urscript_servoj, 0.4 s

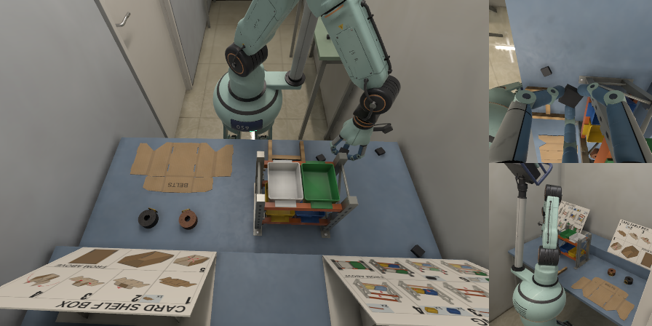R joints -49 20 109 -10 45 81, 289 345 186, 0 1 -100, 90 -44 0, 27, tips 0 -19 145, 19 11 146, -21 11 146. Torso joints 249. Base. Camera 738 30 842, -52 -3 -86, -3 100 -2
servoj([-0.8545, 0.3439, 1.9003, -0.1672, 0.7931, 1.4175])
rq_move(207)
set_thumb([0.000, -0.019, 0.145])
set_index([0.019, 0.011, 0.146])
set_middle([-0.021, 0.011, 0.146])
set_torso([0.249])
set_base([0.000, 0.000, 0.0000])

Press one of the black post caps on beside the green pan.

servoj([-0.8248, 0.2086, 1.7362, -0.1390, 1.0863, 1.1639])
rq_move(233)
set_thumb([0.000, -0.005, 0.139])
set_index([-0.005, 0.000, 0.133])
set_middle([0.003, 0.001, 0.134])
